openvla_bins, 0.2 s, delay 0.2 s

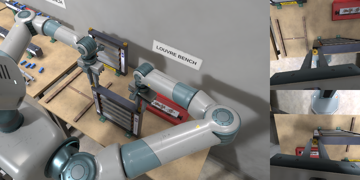R 28 93 996, -3 61 79, -76 -53 38, 24. L -223 -36 1086, -3 62 79, 88 39 -27, 24. Base. Camera 1902, 3 -62 -79

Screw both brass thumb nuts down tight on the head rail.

128 128 128 125 181 195 0 128 128 128 125 181 195 0 128 128 128
